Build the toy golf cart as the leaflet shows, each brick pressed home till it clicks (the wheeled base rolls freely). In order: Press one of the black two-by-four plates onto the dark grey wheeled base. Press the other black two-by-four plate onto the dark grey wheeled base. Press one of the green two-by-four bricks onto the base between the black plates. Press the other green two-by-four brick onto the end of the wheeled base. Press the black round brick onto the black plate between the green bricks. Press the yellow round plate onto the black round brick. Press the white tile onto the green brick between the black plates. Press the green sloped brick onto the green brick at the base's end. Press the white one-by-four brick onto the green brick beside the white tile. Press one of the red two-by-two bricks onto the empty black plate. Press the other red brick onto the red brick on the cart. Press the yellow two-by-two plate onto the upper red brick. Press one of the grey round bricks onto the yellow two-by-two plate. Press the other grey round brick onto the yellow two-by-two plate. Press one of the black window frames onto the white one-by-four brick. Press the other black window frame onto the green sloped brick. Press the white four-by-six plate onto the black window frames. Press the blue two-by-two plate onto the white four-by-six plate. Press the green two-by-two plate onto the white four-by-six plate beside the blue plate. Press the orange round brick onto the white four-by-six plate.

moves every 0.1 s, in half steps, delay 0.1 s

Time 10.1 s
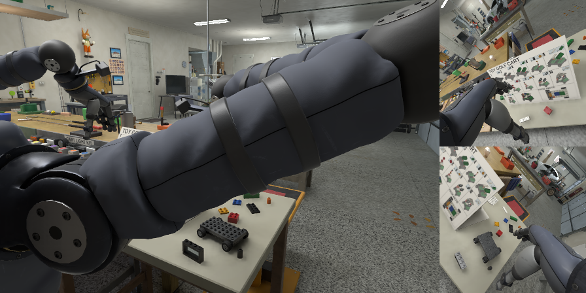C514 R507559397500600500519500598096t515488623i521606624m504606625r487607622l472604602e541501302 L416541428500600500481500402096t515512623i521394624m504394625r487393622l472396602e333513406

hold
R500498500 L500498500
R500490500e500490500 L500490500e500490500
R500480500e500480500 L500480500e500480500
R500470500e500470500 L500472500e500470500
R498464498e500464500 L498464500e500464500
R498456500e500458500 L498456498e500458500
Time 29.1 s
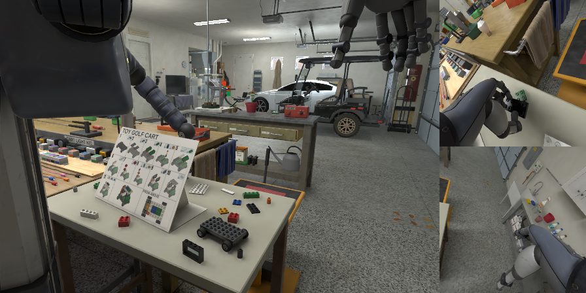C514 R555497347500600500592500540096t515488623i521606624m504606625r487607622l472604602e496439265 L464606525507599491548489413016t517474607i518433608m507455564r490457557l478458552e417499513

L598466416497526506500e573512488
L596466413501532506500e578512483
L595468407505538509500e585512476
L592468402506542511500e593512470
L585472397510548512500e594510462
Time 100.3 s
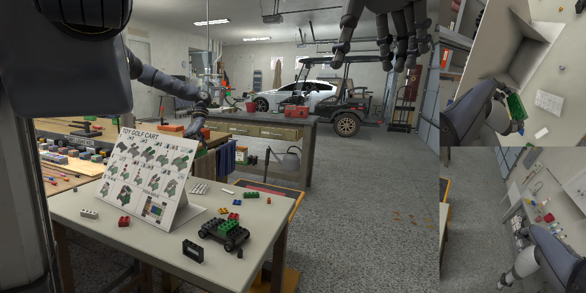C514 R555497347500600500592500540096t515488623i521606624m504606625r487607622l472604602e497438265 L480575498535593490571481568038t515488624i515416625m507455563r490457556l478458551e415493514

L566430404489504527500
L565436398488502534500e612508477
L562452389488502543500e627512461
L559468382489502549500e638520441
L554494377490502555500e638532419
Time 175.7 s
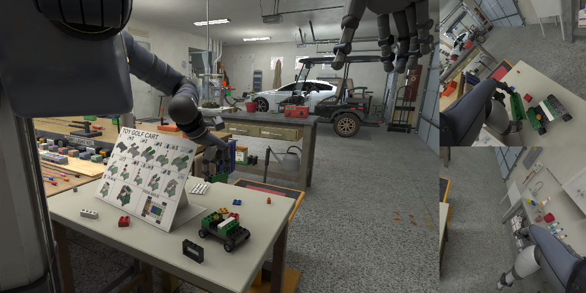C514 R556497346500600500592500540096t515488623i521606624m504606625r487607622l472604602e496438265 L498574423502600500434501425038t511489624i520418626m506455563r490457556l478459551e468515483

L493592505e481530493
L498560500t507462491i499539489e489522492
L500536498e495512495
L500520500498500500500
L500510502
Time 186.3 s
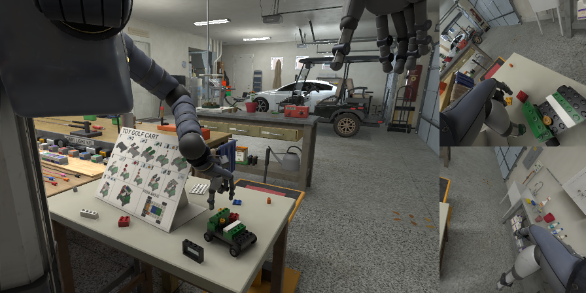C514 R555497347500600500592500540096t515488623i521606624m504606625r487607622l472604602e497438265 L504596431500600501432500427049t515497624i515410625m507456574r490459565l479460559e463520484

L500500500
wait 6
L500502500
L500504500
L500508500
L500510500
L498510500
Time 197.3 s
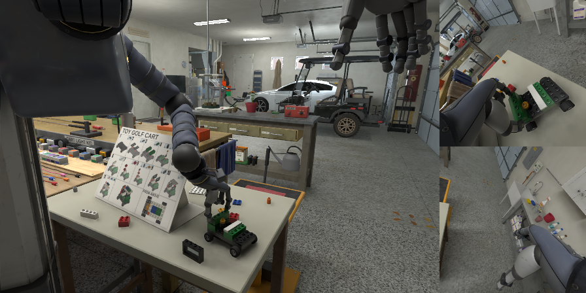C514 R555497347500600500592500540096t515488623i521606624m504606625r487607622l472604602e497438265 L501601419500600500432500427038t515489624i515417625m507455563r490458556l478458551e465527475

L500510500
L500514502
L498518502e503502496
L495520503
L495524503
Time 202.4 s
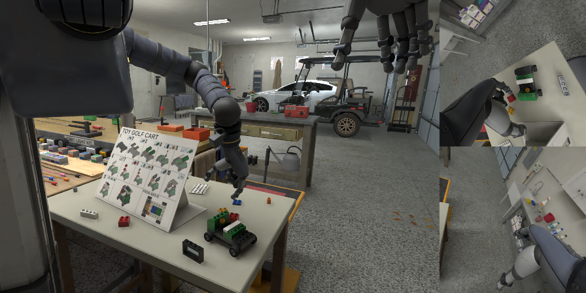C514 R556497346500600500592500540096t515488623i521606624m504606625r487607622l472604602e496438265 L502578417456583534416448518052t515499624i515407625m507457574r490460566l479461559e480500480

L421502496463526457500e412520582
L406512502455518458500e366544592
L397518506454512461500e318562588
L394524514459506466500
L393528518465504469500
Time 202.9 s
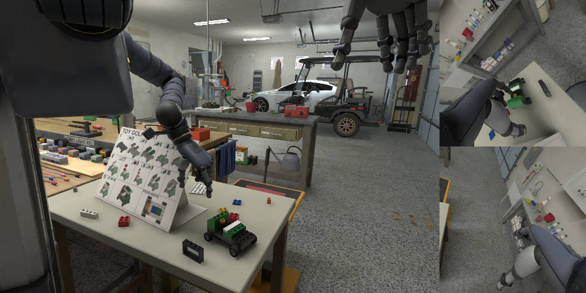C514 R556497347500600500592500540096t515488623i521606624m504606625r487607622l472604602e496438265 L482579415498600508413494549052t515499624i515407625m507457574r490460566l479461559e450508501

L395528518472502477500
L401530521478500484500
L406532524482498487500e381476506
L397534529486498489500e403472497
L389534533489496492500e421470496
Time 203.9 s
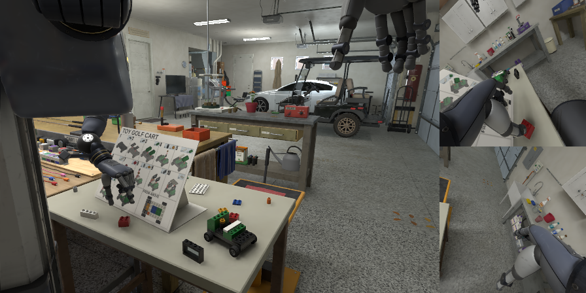C514 R555497347500600500592500540096t515488623i521606624m504606625r487607622l472604602e496438265 L423596429521596481413527541052t515499624i515407625m507457574r490460566l479461559e390501507

L394534546517488519500e473494491
L407532543517490521500
L429526536517492521500
L453522524513494517500
L473518516508496512500
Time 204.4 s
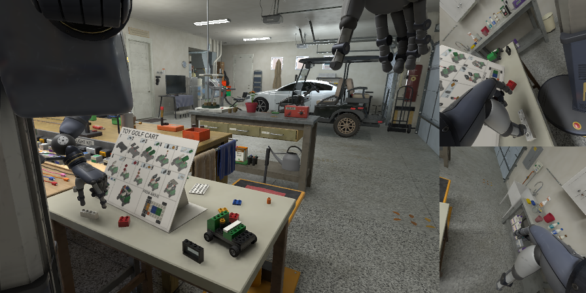C514 R555497347500600500592500540096t515488623i521606624m504606625r487607622l472604602e496438265 L395605441505600496406506534052t515499624i515407625m507457574r490460566l479461559e385500506

L488510508
L497504504502500502500
L500500500
hold
L500500500
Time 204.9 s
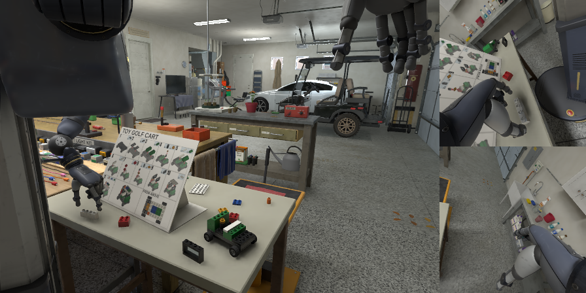C514 R556497347500600500592500540096t515488623i521606624m504606625r487607622l472604602e496438265 L391607444500600500405500532052t515499624i515407625m507457574r490460566l479461559e384501505

L500506500
L502514498
L502520498502500500500
L500522498
L500520500
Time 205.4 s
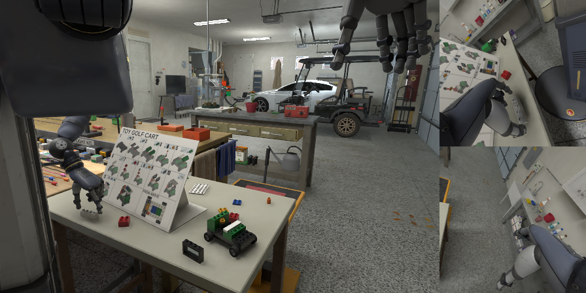C514 R556497347500600500592500540096t515488623i521606624m504606625r487607622l472604602e496438265 L392610444500600500405500533052t515499624i515407625m507457574r490460566l479461559e385503504

L500518500
L500514500
L500508500
hold
hold
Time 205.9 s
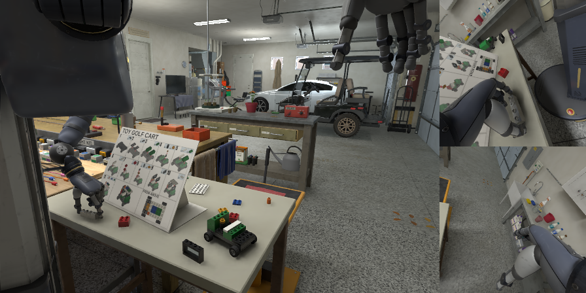C514 R555497347500600500592500540096t515488623i521606624m504606625r487607622l472604602e496438265 L392614444500600501405500532052t515499624i515407625m507457574r490460566l479461559e386506503

hold
Lt500494500i500505500
hold
Lt500494500i500505500
Lt500495500i500505500
Lt500495500i500505500
Lt500496500i500505500
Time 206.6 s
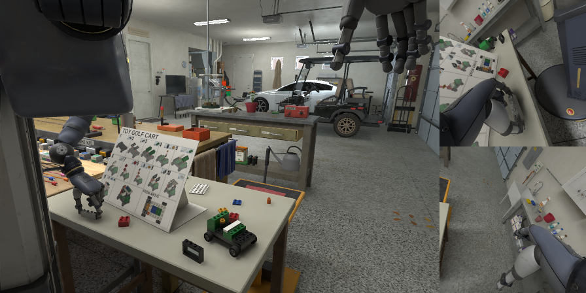C514 R555497347500600500592500540096t515488623i521606624m504606625r487607622l472604602e496438265 L392614444500600501405500532041t515492624i515414625m507457574r490460566l479461559e386507503

Lt500492500i501509500m500500499r500500499
Lt501481498i502519498m500500497r500500497l500500498
Lt502470495i503529495l501500497
Lm500500497r500500497
Lt502469494i502530494m500500497r500500497l501499497
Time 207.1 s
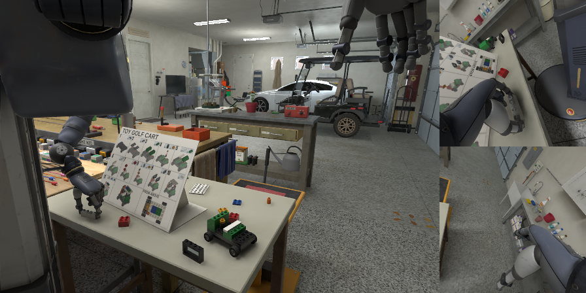C514 R555497347500600500592500540096t515488623i521606624m504606625r487607622l472604602e496438265 L392614444500600501405500532038t515490624i515417625m507457572r490460564l479461558e386507503

Lm500500497r500500497
Lm500500497r500500497l500500498
Lm500500497r500500497l500500498
hold
L502498498m500500497r500499498l500499498
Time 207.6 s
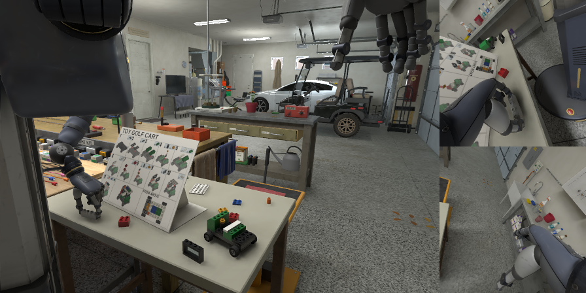C514 R555497347500600500592500540096t515488623i521606624m504606625r487607622l472604602e496438265 L392614444500600501405500532037t515489624i514417625m507457567r490460559l479460554e386507503

L507494495
L518486491501502504500
L534480482501506508500t502470494m500499498r499499499l500499499
L554474471502512511500
L578466461505520515500
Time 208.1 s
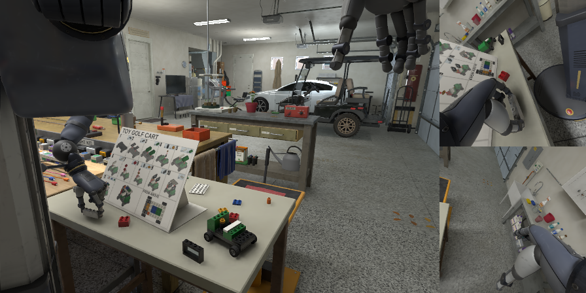C514 R555497347500600500592500540096t515488623i521606624m504606625r487607622l472604602e496438265 L396611441497600501406497534037t515489624i514417625m507456564r490459557l479459552e386504504

L596460452505528517500m500499500r500498499e532500512
L600458451503532517500e553516509
L600462451505534515500e574532509
L600464453507540516500e603542504
L602466453507546517500e636544498
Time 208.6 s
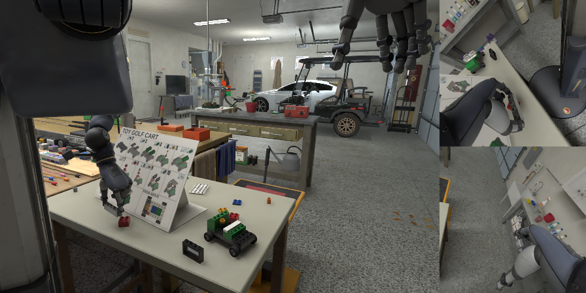C514 R555497347500600500592500540096t515488623i521606624m504606625r487607622l472604602e496438265 L417602431485599507417483553038t515489624i514417625m507455563r490457556l478459551e397507507

L610468454509552516500e671536485
L616468453510558514500e698514470
L619468456510562512500
L619470460512564510500
L616476464509566508500
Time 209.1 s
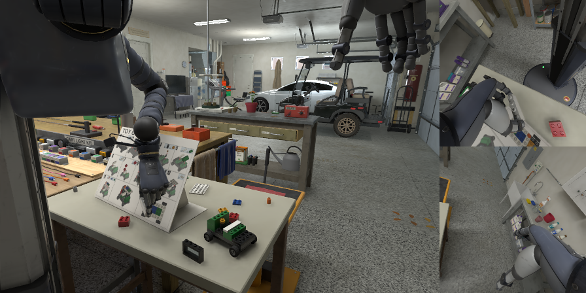C514 R556497347500600500592500540096t515488623i521606624m504606625r487607622l472604602e496438265 L451592418481594527460467586038t515489624i514417625m507455563r490457556l478459551e444512501

L613480469505568505500
L598486476502560502500
L574490485500546502500
L546496494498530500500
L518498499
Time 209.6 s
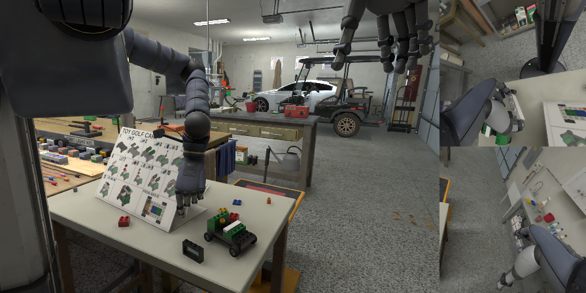C514 R556497346500600500592500540096t515488623i521606624m504606625r487607622l472604602e496438265 L479588411496592539513462592038t515489624i514417625m507455563r490457556l478459551e478497484

hold
hold
hold
hold
hold
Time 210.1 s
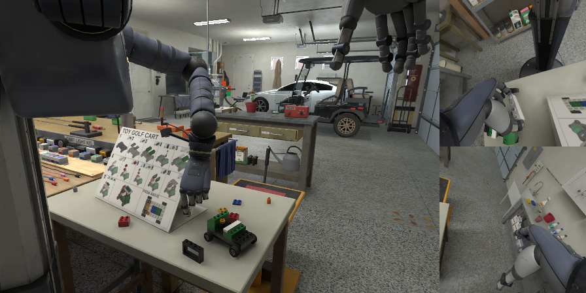C514 R555497347500600500592500540096t515488623i521606624m504606625r487607622l472604602e496438265 L482587411499592538518462591038t515489624i514417625m507455563r490457556l478459551e479496483

Lt501470494e489518506
Le476536512
Le469544513
Le474538510
hold
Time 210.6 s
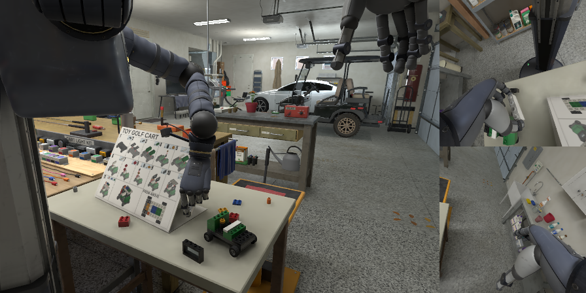C514 R556497347500600500592500540096t515488623i521606624m504606625r487607622l472604602e496438265 L482587410499592538518463591038t515489624i514417625m507455563r490457556l478459551e475502485

hold
hold
hold
hold
L518500499498514502500
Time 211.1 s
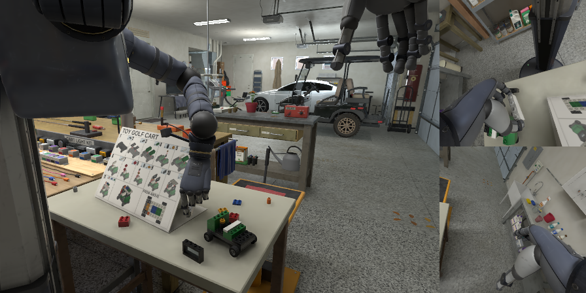C514 R556497347500600500592500540096t515488623i521606624m504606625r487607622l472604602e496438265 L482587411499592538518462591038t515489624i514417625m507455563r490457556l478459551e473505485

L543502497494530501500
L570504494489544502500
L589508493483554505500
L598518495474554510500
L596526497467548513500
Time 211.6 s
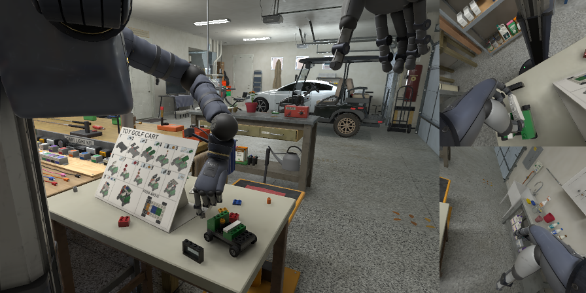C514 R555497347500600500592500540096t515488623i521606624m504606625r487607622l472604602e496438265 L493588410506594532541468586038t515489624i514417625m507455563r490457556l478459551e478503480

L574530497467532513500
L549532498472518509500
L527528499483508507500
L513520498491502503500
L504512501
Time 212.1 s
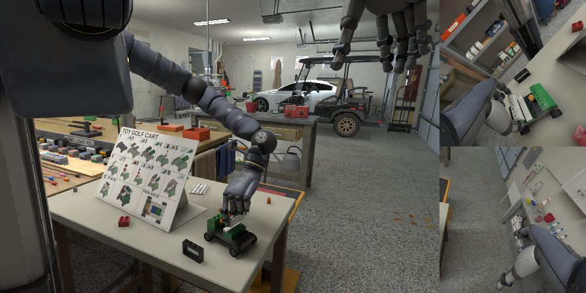C514 R556497347500600500592500540096t515488623i521606624m504606625r487607622l472604602e496438265 L513596407501600503568497573038t515489624i514417625m507455563r490457556l478459551e480514468

L502506500
hold
hold
hold
L499500504498502502500
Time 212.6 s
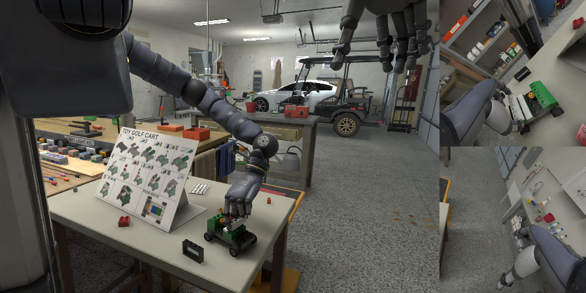C514 R556497347500600500592500540096t515488623i521606624m504606625r487607622l472604602e496438265 L514598407501600502568498573038t515489624i514417625m507455563r490457556l478459551e480515467

L501500506
L501502504498500502500
L500506502
L498506500
L500504498
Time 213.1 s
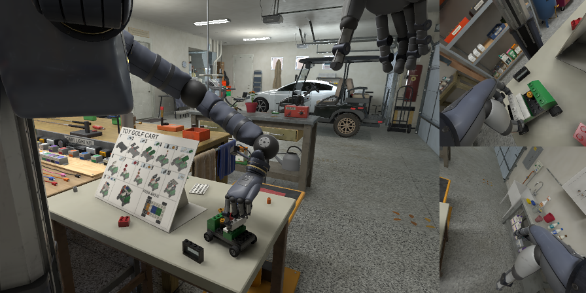C514 R556497347500600500592500540096t515488623i521606624m504606625r487607622l472604602e496438265 L514599408500600500568500573038t515489624i514417625m507455563r490457556l478459551e480516467

L500504498
L500504498
L500504498
L498506500
L498508502
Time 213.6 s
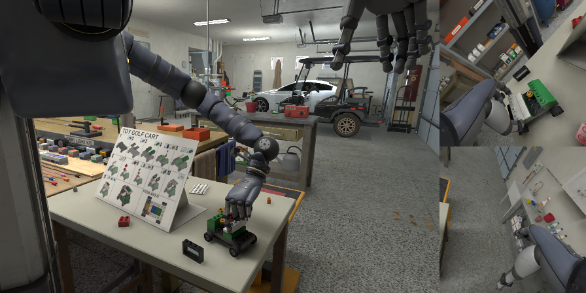C514 R556497347500600500592500540096t515488623i521606624m504606625r487607622l472604602e496438265 L514600407500600500568500573038t515489624i514417625m507455563r490457556l478459551e480516466

L500510502
L500514502
L498516502
L498520502
L498520502500500502500
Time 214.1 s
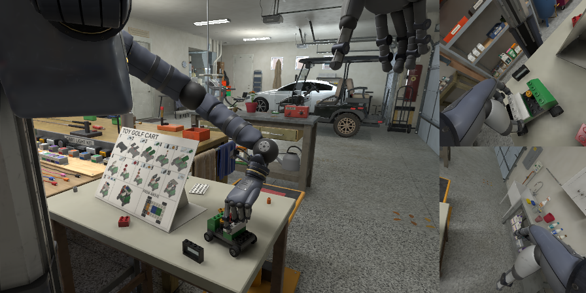C514 R555497347500600500592500540096t515488623i521606624m504606625r487607622l472604602e496438265 L514602407500600500568500573038t515489624i514417625m507455563r490457556l478459551e479517465

L502500500500500500500
L500500502
hold
hold
hold
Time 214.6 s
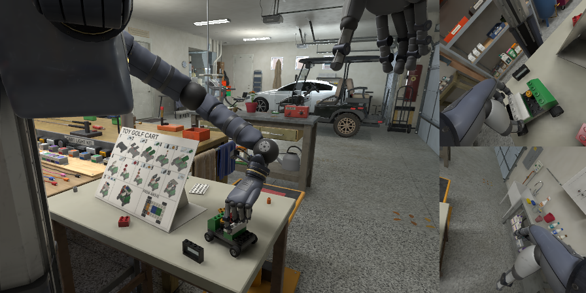C514 R556497347500600500592500540096t515488623i521606624m504606625r487607622l472604602e496438265 L514602407500600500568500573038t514489624i514417625m507455563r490457556l478459551e479518465

hold
L500500502500500502500
L500496502
hold
hold
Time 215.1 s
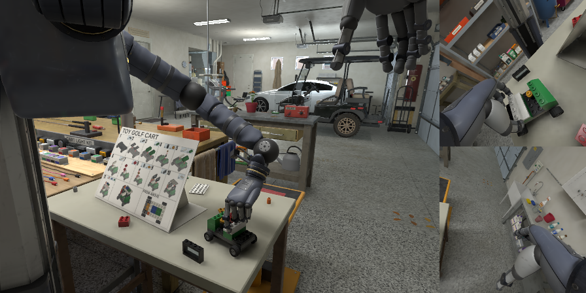C514 R556497347500600500592500540096t515488623i521606624m504606625r487607622l472604602e496438265 L514601407500600499568501573038t514489624i514417625m507455563r490457556l478459551e479518465

hold
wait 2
Lt502477497i503523497
Lt501492500i501508500
Lt500501500i500499500
Lt499502500i499498500
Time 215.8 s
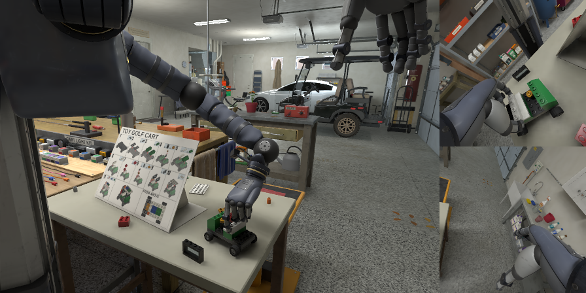C514 R556497347500600500592500540096t515488623i521606624m504606625r487607622l472604602e496438265 L514601407500600499568501573039t515489624i515417625m507455563r490457556l478459551e479517466

Lt500503500i500497500
Lt500504500i500497500
Lt500506500i500494500m500501505r500502504l500500503
Lt500504500i500496500m500501506r500501504l500501503
Li501498500m500500506r500502507l501502506
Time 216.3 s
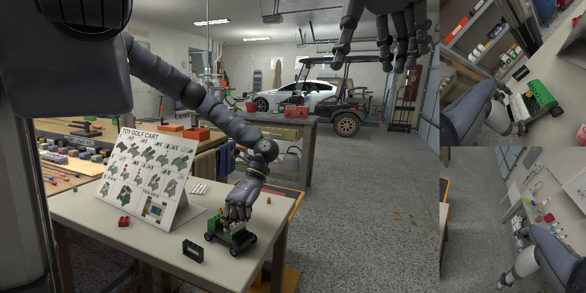C514 R556497347500600500592500540096t515488623i521606624m504606625r487607622l472604602e496438265 L514601407500600499568501573046t515494624i514412625m507455563r490457556l478459551e479517466

Lm500500506
Lt500499500m500501505r500500503l500500503
Lr500500502l500500502
Lr500500502
hold
